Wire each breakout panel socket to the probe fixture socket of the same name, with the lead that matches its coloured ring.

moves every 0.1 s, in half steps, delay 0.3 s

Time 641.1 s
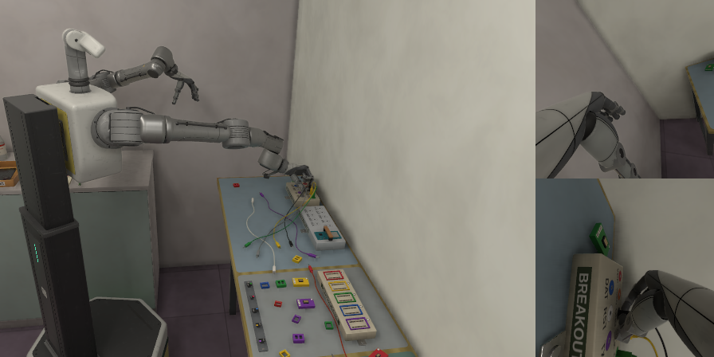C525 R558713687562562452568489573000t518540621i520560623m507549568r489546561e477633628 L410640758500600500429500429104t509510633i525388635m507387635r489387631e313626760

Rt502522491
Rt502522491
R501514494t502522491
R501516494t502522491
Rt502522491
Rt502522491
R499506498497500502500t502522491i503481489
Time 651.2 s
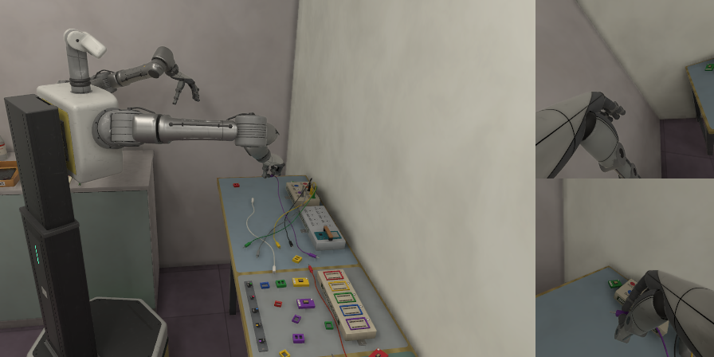C525 R515698684497598522587492548000t518540622i519561623m507548568r489547560e491611582 L411640758500600500429500429104t509510633i525388635m507387635r489387631e313626760

R544480501455492469500t503522490
R546482500455494466500t503522490
R548486500455494466500t503522490
R553494499457492468500t503521489
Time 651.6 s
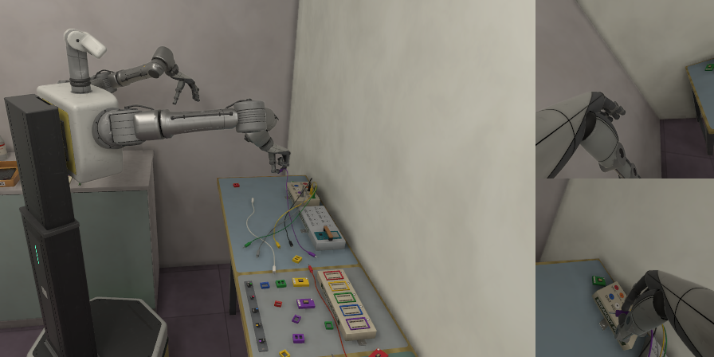C525 R525692683519598489582490556000t518540622i520561623m507548568r489547560e490604595 L411640758500600500429500429104t509510633i525388635m507387635r489387631e313626760

R557512498457492468500t503521489
R557530495460492468500t503521490
R542554495469494476500t503522490
R523568497480496485500t503522490
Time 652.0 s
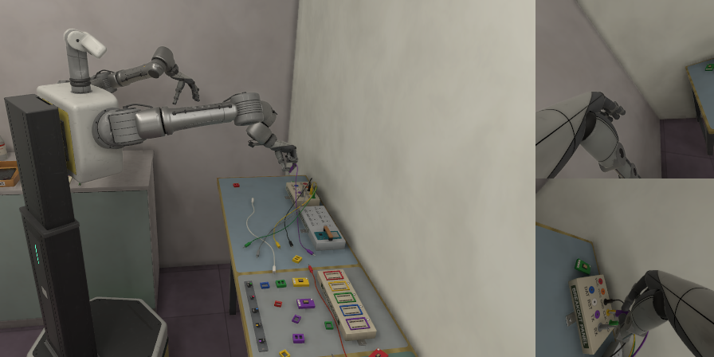C525 R537689682541582461577492563000t518541622i520561623m507548568r489547560e486603610 L411640759500600500429500429104t509510633i525388635m507387635r489387631e313626760

R510560497t503521490
R502542499t503521489
R498526497t503519490i503481489
R498516497t502514494i501487493m500501499
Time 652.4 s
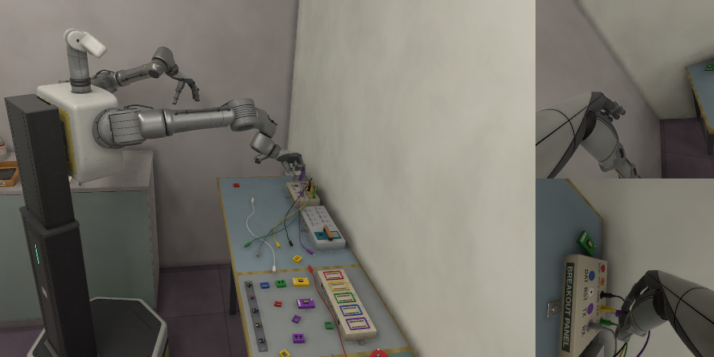C525 R547700681555562445573495568000t518541622i520561623m507548568r489547560e481616624 L411640759500600500429500429104t509510633i525388635m507387635r489387631e313626760

R499508498t502509496i501492496
hold
hold
hold
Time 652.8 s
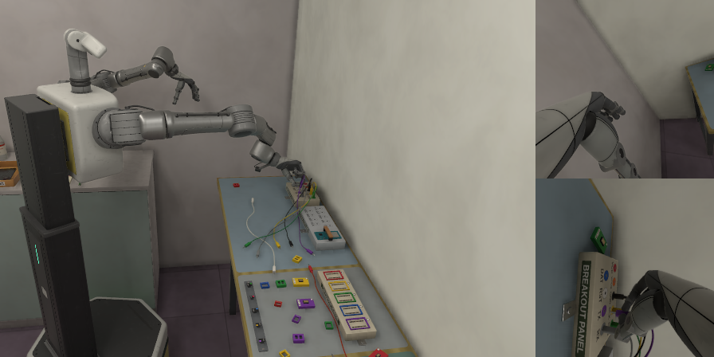C525 R547706681556562445573495568000t518540622i519561623m507548568r489547560e481619625 L411640758500600500429500429104t509510633i525388635m507387635r489387631e313626760

hold
hold
hold
R500496497
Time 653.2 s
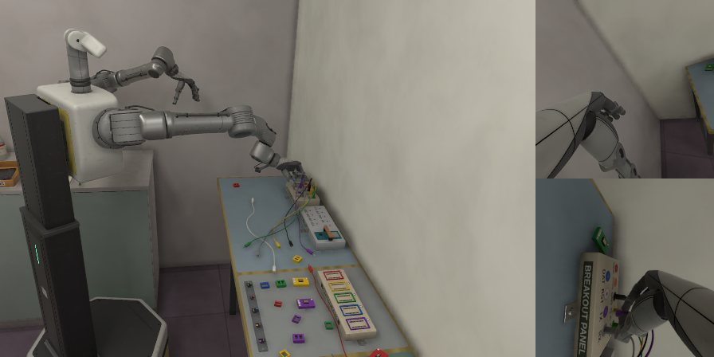C525 R547706681556562445573495568000t518540621i520561623m507549567r489547560e481620625 L411640759500600500429500429104t509510633i525388635m507387635r489387631e313626760

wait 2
R498498497
R498500497
R498504497
R498510497
R499512498
R499510498
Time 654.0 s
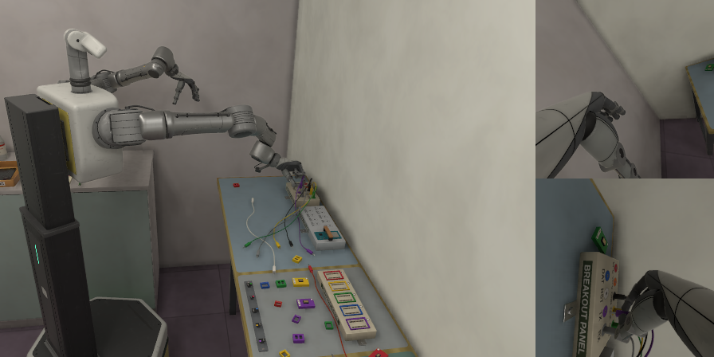C525 R547706681556562445573495568000t518540621i520561623m507549567r489547560e481619625 L411640758500600500429500429104t509510633i525388635m507387635r489387631e313626760

R498506497
R499504496
hold
Rt502512496i501489495m500500501
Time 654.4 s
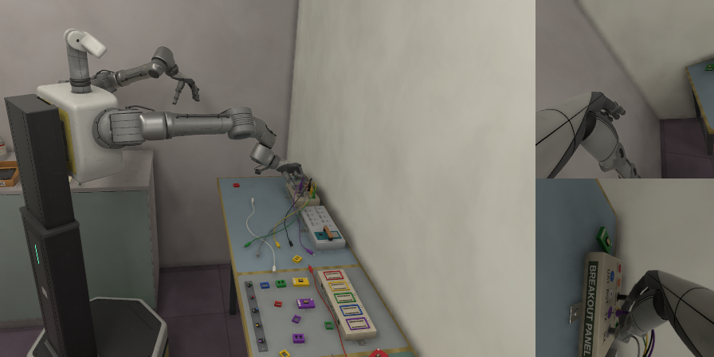C525 R547709681556562445573495568000t518540621i520561623m507549567r489547560e480621626 L411640759500600500429500429104t509510633i525388635m507387635r489387631e313626760

Rt503514495i502487494
Rt503517493i503485492
R499502498t504520491i504482490
R500506497502500499500t503522489i504480488
